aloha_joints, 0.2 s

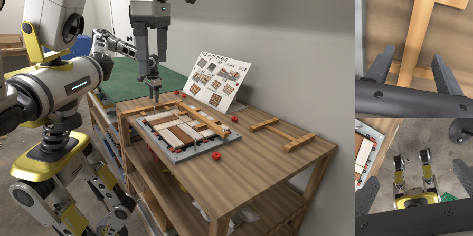R joints 152 16 -121 75 -33 100 -132, 394 -86 1258, 0 0 -100, 0 -100 0, 110. L joints 64 126 -82 127 94 -71 -133, 180 489 917, 0 1 -100, -72 70 1, 56. Torso joints 394. Base. Camera 556 -538 1364, -20 86 -46, 97 23 2
[1.112, 2.200, -1.425, 2.219, 1.640, -1.232, -2.315, 0.51, 2.646, 0.276, -2.112, 1.314, -0.570, 1.748, -2.307, 1.00, 0.394, 0.000, 0.000, 0.000]

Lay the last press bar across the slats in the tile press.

[1.101, 2.183, -1.465, 2.213, 1.611, -1.190, -2.305, 0.44, 2.646, 0.275, -2.112, 1.313, -0.570, 1.749, -2.307, 1.00, 0.394, 0.000, 0.000, 0.000]
